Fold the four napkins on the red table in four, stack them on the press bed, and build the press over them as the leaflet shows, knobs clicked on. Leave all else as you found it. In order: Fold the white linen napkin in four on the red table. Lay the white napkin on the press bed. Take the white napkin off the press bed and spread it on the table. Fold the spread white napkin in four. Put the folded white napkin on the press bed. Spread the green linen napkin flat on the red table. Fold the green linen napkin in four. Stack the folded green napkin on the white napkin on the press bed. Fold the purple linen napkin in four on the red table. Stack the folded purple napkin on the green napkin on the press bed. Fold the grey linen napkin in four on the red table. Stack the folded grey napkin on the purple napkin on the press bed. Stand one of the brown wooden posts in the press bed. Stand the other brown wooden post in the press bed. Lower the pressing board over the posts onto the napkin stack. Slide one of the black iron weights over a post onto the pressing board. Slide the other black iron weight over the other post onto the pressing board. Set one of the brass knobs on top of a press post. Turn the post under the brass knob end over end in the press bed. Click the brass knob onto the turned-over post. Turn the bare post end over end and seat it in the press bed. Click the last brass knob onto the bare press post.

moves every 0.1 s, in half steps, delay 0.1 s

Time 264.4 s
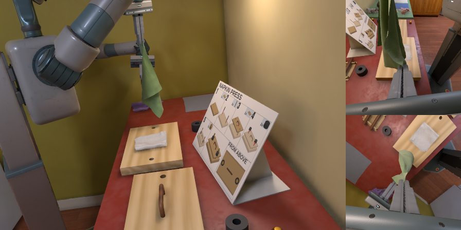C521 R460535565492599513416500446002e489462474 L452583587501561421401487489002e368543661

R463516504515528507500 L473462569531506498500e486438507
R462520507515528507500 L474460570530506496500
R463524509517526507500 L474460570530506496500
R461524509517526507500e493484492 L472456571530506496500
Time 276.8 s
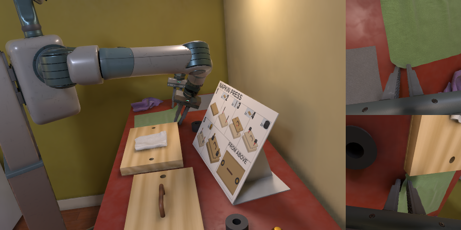C521 R490641575459588524409458497017e514543482 L487641635474596492404474496017e422554628

R528500503491496480500 L528502497507502483500
R522498503490496478504 L520498497507502485504
R514494504491496480500 L510494499506500487500
R507490502492498484505 L504488499505500490503
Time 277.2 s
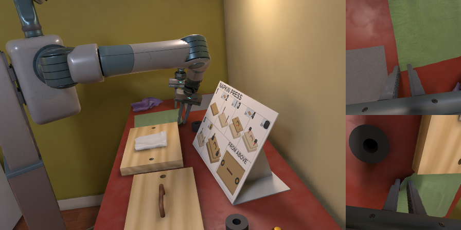C521 R494641576469593519405469497021e513537488 L491642635483598496402482496021e420553630

R503482501493498486500 L499480498503500490500
R499476498494498487503 L497472499502500493503
R497466499493498486500 L494464502502500493500
R495462498492498488500 L494458500502500493500
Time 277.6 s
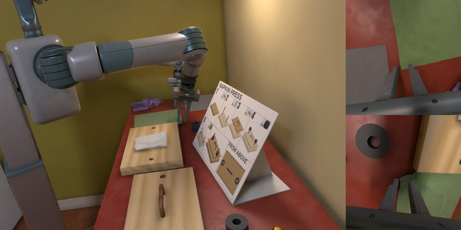C521 R495638576476596515403476497027e512531491 L492638635487599498401487496027e417551634

R491458499492498488500 L490456501502500493500e484472522
R489460498494498489503 L489456499502502495503
R489464498495498491500 L490462501502500495500
R492472496496498493500e491468516 L491468499
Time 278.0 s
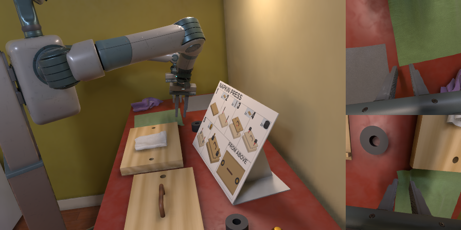C521 R494631576482598511402482496030e510524494 L490631635491600500401491496030e413546638

R494482496e493482515 L494480500
L496488499
R497496499
hold
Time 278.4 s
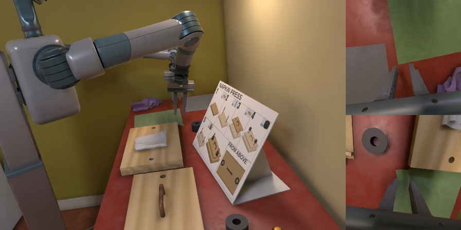C521 R493629576483598509401484496030e509520495 L490629636491600500400491496030e412544640

hold
hold
R484496497499500498500 L484496497
R469496496498500494504 L471494495501502497503
R450492496497500491500 L452492495501502496500
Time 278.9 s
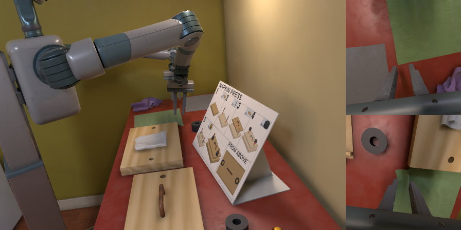C521 R492629576484598509401484496033e509519496 L488629635492600500400492496033e410544641

R435490495494500489500 L437490494500500494500
R425488496494500487500 L428488493500500494500
R422488495494500487504 L426488494500500494505
R422488495494500487500 L425488492498500494500
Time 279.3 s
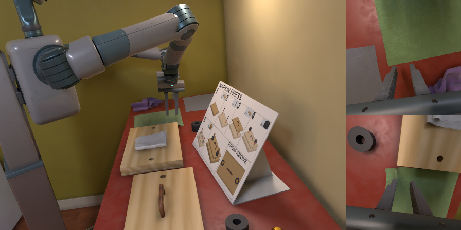C521 R480628575491599506400491496038e505513503 L477628635495600501400496496038e398543649

R424490494492500488500 L428490493498500494500e428494537
R428490493492500490500 L432490492498500494500e435488533
R434490493494500489500 L436490492501500496500e440492527
R447492493495500491500 L447490493e454496520
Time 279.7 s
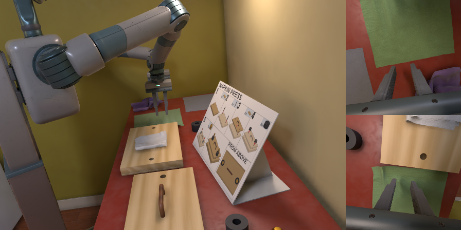C521 R468626575498600502400498497038e498507512 L466626634499600500400499496038e386541655

R460492495496500495503 L460492495499502498503e465498514
R475496496 L477496495
R488496496499500498500
L497496497500500500500
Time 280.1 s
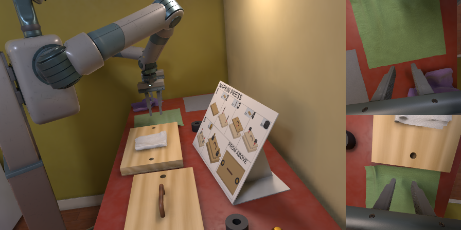C521 R463625574500600500400500497041e495504516 L461626633500600500400500497041e381540657

hold
R499498498
hold
hold
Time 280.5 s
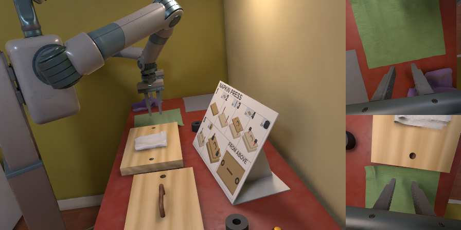C521 R463625574501600500400501497041e494504517 L461625633500600500400500497041e381540658

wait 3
R501500496
L501498497
hold
R499498496
hold
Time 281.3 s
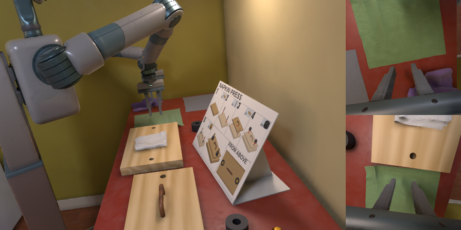C521 R463626574501600500400501497041e494504516 L461625633500600500400500497041e381540657

hold
R502504495501498502500 L497504492500498500500
R504512494 L496514489500496500500
R510524492501494502500 L492524484500494500500
R512532492500492500500 L492532482500492500500
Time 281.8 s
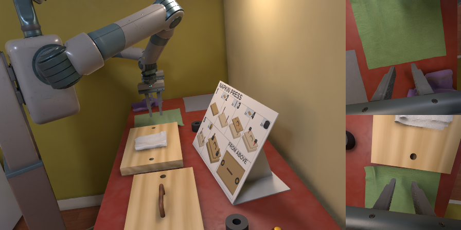C521 R464627574500600500400500495041e495506516 L461627632500600500400500495041e381541657

R512536492500492500500e515544495 L492538482500492500500
R507538491500492500500e521556488 L492540484500492500500
R506540492500492500500e521558488 L493540486503492501500
R506540492 L495538487501492502500
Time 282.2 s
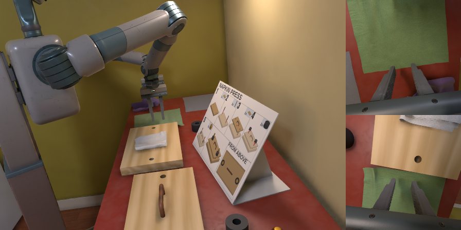C521 R466634573500600500400500490041e498513515 L460634630500600500400500490041e382545657

R504540492500496500500 L497538491
R502536493e509544497 L497534492
R501528496e512544492 L498528494
R501522496e514544487 L499522496
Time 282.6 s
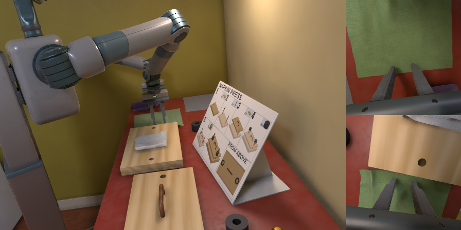C521 R466640572499600499401499489041e500520514 L459640629499600500401499488041e382549656

hold
R501506496
R499500498502500499500 L499500496
hold
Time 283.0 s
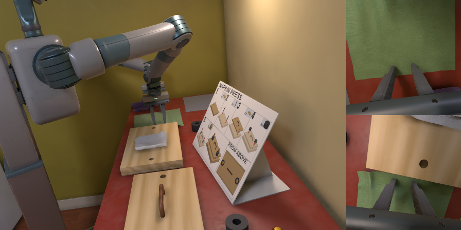C521 R467642572500600500401500489041e501523513 L459642629499600500401499488041e383550656

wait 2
L499498498
R499502498 L499502498
R499504498 L499504498
R499506498 L499506498
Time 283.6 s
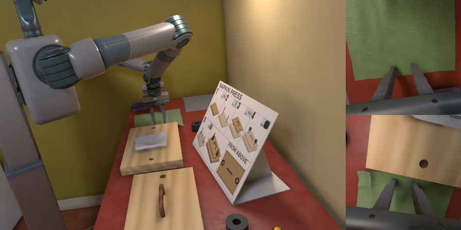C521 R467642572500600500401500489041e501524513 L459643629499600500401499488041e383550656

R499506496 L499506498
R499506496 L499506498
R499506496 L499506496
R499506498 L499506496
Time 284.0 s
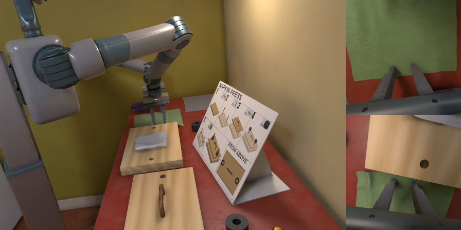C521 R466644572500600500401500489041e501525513 L459644629499600500401499488041e383551656

R499506498500500500494 L499506496502500499492
R499506498
L499506496500500500500
hold
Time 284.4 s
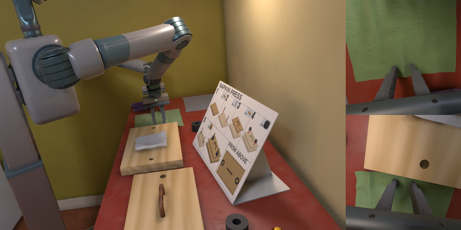C521 R466644572500600500401500489035e501525514 L459644629500600501401500488033e383551655

R499504498500500500494 L499504498498500501496
hold
hold
hold
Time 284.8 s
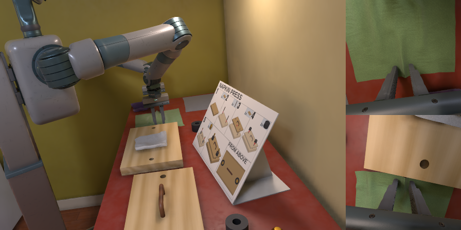C521 R466644572500600500401500489029e500525514 L459644629500600500401500488029e383551655

R499504498501500502495 L499504496500500500495
R499502498
hold
R499504498
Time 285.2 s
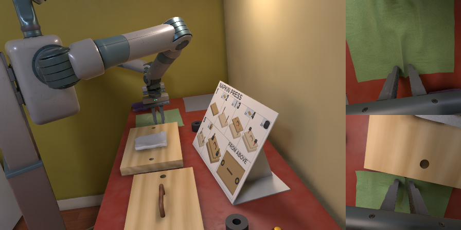C521 R466644572500600500401500489024e501525514 L459644629500600500401500488024e383551655

R499504498500500500495 L497504497500500500495
hold
hold
R499502496
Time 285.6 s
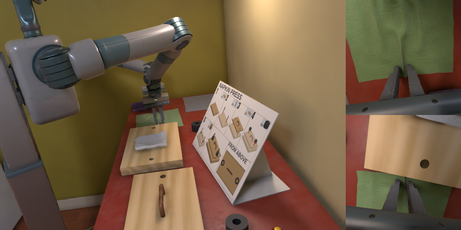C521 R466644572500600500401500489019e501525514 L459644629500600501401500488019e383551655

R499502496500500500494 L497504499500500500494
R499504496
hold
hold
R499504498501500502493 L499504498500500500493
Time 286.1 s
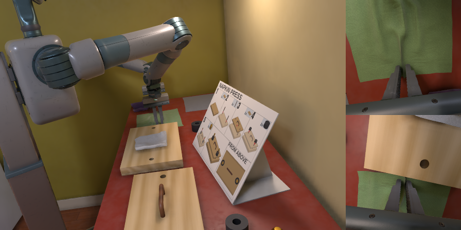C521 R466644572500600500401500489014e500525514 L459644629500600501401500488013e383551656

R499504496501500502493 L499506498500500500493
R499504498500500500495 L499506496500500500495
L499504496
hold
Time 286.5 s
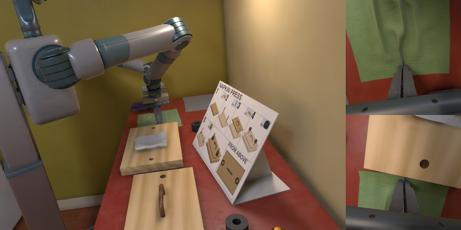C521 R466644572500600500401500489002e500525514 L459644629500600501401500488002e383551656

hold
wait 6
R501490497503500501500 L499492498
R499474498 L497476499498500501500
R497454499 L497454499
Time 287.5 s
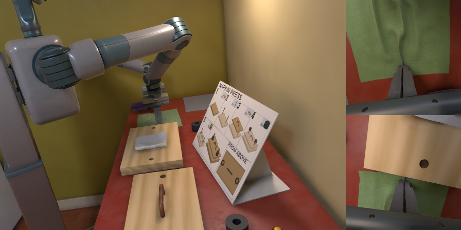C521 R466643572500600500401500489002e501524513 L459643629500600500401500488002e383550656

R494436500 L496436499
R491430499 L494428500
R492428501 L494428500500502500500
R488430502500502500500 L492430503
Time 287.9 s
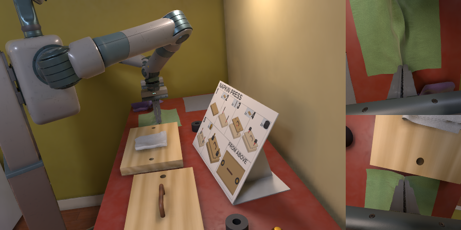C521 R465632572500600501401500489002e501517511 L459633629500600500401500488002e380545657

R486432503e492454496 L491430505500504500500
R480430505500504500500 L487430505499504503500
R472430505500506500500 L481428507500506500500e486462507
R463430504500506500500 L475430507501506502500e482460508
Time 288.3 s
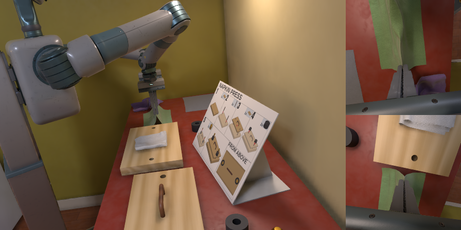C521 R463621574500600501400500491002e499509511 L457621630500600500400500491002e378540659

R457432504500506500500 L471432508500506500500e474460511
R453440504500506500500 L468440505500506500500
R451444504500506500500 L463444504500506500500
R449456501500506500500 L461454503500506500500
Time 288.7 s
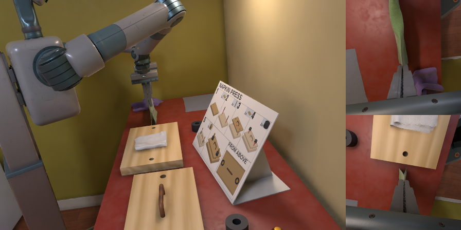C521 R455611575500600501400500494002e496502512 L452611632500600500400500494002e372533661

R446464497e478472522 L458464500501506502500
R439474496e478476527 L448474497
R435478497e474480530 L441478495
R430484494e471486533 L430482494
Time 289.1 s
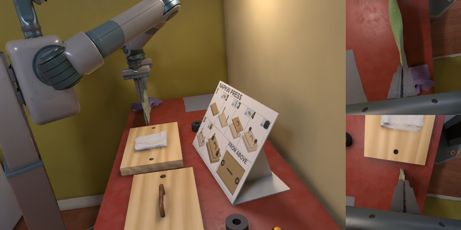C521 R446606575500600501400500496002e492497516 L444606632500600500400500497002e365530662

R426486494e467488534 L427484496
R426488494e467490534 L424486494
R426492494e464492538 L424490494
R428496493 L424496494
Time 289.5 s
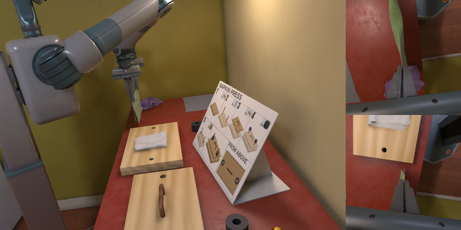C521 R434604574500600501400500496002e486494522 L432604632500600500400500497002e354529664

R430504494499502503500 L428504493
R432510494 L432510494
R439514496 L441514495
R450514496 L452512495
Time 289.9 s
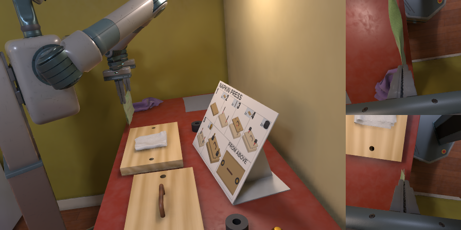C521 R423605574499600500400499497002e480494528 L420605631500600500400500497002e343531664

R463510496 L463510496
R480506496 L477506495
R490502495502500499500
R497500497
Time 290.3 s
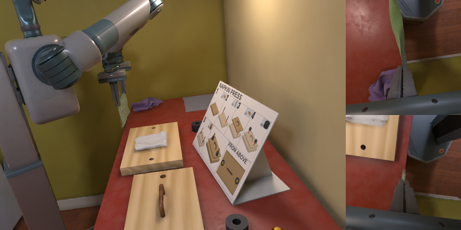C521 R418607574499600500400499497002e477495531 L416607631500600500400500497002e339532664

hold
hold
hold
hold
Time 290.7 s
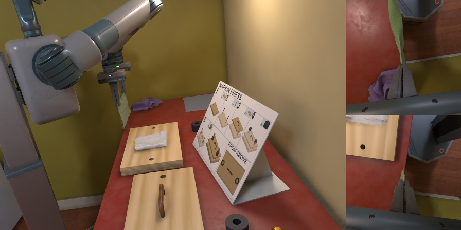C521 R418607574500600501400500497002e477495531 L416607631499600500400499497002e339532664

hold
hold
hold
hold
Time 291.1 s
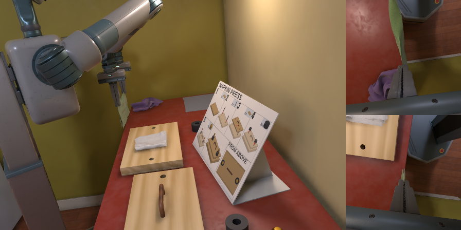C521 R418607574500600501400500497002e477495531 L416607631499600500400499497002e339532664

hold
R501500497 L499498498
R505506496 L504504499
R512516498499500503500 L512512498499500503500
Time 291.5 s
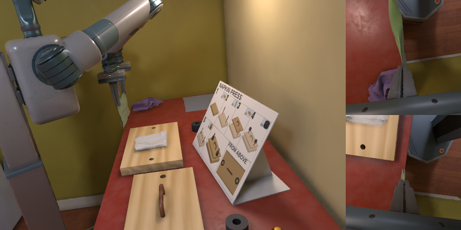C521 R418607574500600501400500497002e477495531 L416607631500600500400500497002e339532664

R521524499498500505500 L523522499499500504500
R530530500498500507500 L532528500500500506500
R538530500499500509500 L540528499501500508500
R542526498499500511500 L542524498501500510500
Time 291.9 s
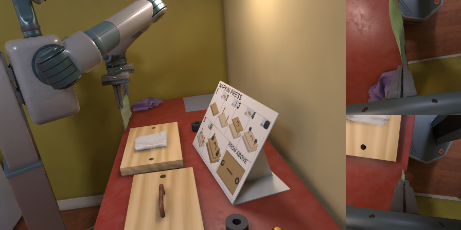C521 R423612574496600499400496497002e482500529 L420612632496600499400496496002e346533664

R544520498500500513500 L544518498502500512500
R546518499500500513500 L546516497500500513500
R546518499500500513500 L546516499500500513500
R548518498500500513500 L546518499500500513500
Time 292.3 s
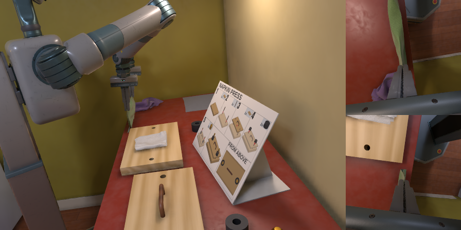C521 R430615574489599499401489496002e490506523 L428615632489599499401489496002e358535663

R546520499501500515500 L546520499500500513500
R544520498501500515500 L544520500501500515500
R542524498501500515500 L544522498501500515500
R542524498501500515500 L542524498501500515500
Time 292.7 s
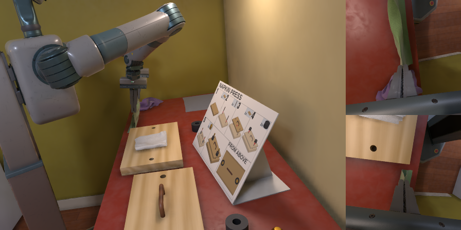C521 R438619575481598499402481496002e497514516 L436619632481598499402481496002e370537661

R542526498499500515500e532550464 L542526498501500515500
R542526498499500515500e530552464 L542526498501500515500
R542528500499500515500e525550468 L542526498501500515500
R540528499501500515500e524554466 L540526499501500515500
